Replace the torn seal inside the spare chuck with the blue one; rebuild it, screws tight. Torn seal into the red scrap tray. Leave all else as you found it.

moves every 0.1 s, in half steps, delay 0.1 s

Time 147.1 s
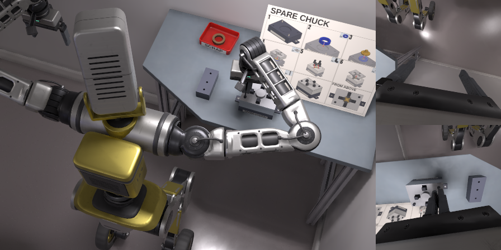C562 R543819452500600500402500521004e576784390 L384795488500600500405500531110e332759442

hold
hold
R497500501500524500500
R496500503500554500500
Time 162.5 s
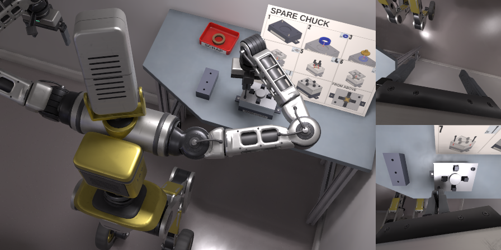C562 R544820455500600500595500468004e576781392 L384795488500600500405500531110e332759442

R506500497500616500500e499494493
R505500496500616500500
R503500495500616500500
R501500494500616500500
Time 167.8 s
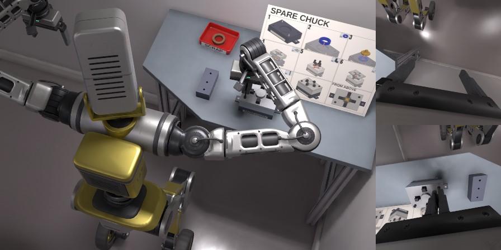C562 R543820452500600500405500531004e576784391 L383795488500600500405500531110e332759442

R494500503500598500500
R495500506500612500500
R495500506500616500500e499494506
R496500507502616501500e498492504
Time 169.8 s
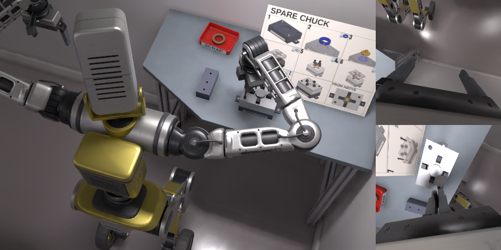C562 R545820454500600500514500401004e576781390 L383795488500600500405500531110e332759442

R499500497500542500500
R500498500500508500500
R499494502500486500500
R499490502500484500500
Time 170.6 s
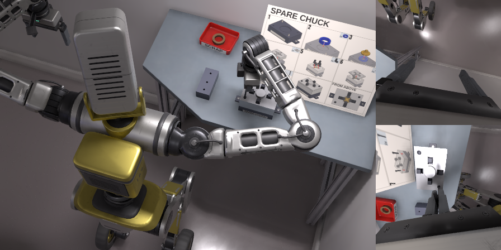C562 R545818453500600500496500400004e576781391 L383795488500600500405500531110e332759442

hold
R502502501500490500500
R501502503500474500500
R500500504500438500500e499494502
R497498505500402500500
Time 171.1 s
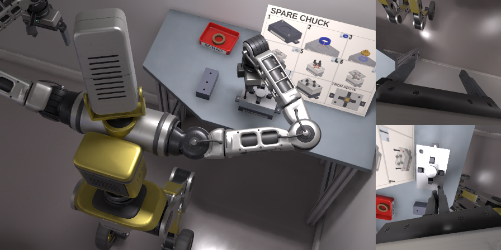C562 R545819454500600500512500401004e576781391 L384795488500600500405500531110e332759442

R497498505502388501500
R497502505500392500500
R496502503500424500500
R496502503500460500500
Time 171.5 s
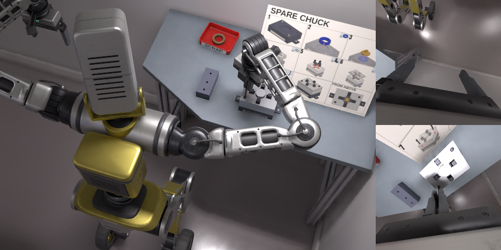C562 R545818455500600500575500434004e576781392 L384795488500600500405500531110e332759442

R500504500
R500506500
R500506500500504500500
R500506500500508500500
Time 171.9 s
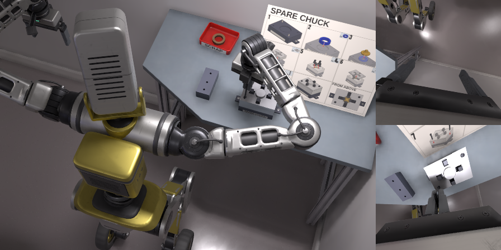C562 R545819455500600500585500448004e576782392 L384795488500600500405500531110e332759442

hold
hold
hold
R503500499502526501500
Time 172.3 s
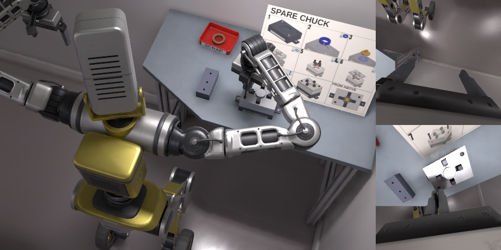C562 R545820455500600500583500445004e576782392 L384795488500600500405500531110e332759442

R504500497502550501500
R504500497500558500500e499492493
R501500498498560499500
R502500496500562500500
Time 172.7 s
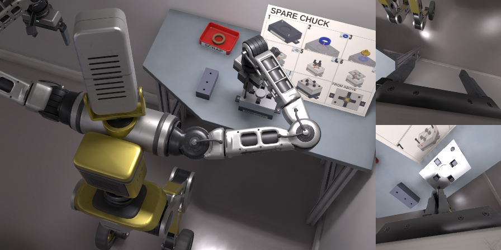C562 R545820454500600500564500423004e576781391 L383795488500600500405500531110e332759442

R502500496500564500500
R502500496500562500500
R501500498499558502500
R501500498502554501500
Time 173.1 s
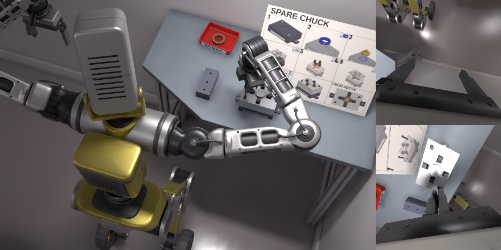C562 R545820454500600500523500403005e576781391 L383795488500600500405500531110e332759442

R499500497502548501500
R501500498502538501500
R500500500502528501500
R500500500502518501500
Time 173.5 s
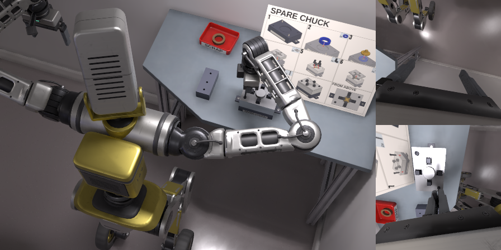C562 R545820453500600500490500400005e576782390 L383795488500600500405500531110e332759442

hold
hold
R501500503504482502500
R501498503504462502500
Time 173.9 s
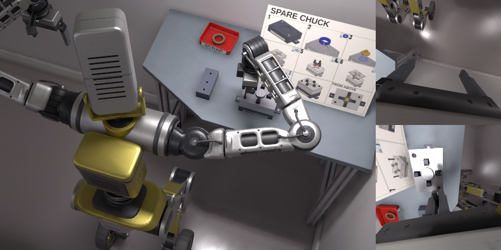C562 R545820453500600499484499401005e576782390 L383795488500600500405500531110e332759442

R501496503502470501500
R499494502501486498500
R499492502
R500492500
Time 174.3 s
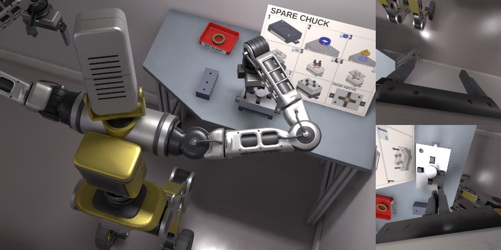C562 R545819453500600500504500400004e576782390 L384795488500600500405500531110e332759442

hold
R500500500500498500500
R500500500
R500500500498498499500
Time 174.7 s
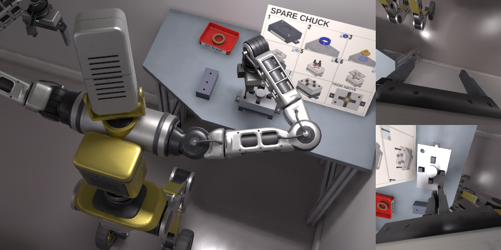C562 R545818453500600501505501400004e576782390 L383795488500600500405500531110e332759442

hold
hold
R500480500
R502462501500498500500
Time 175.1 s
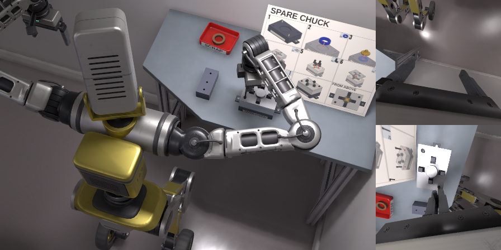C562 R545818453500600500506500400004e576781391 L383795488500600500405500531110e332759442

R506462501499488502500e497484505
R512470502500472500500e497486501
R515478501500440500500e499496502
R514486503500410500500e500498500
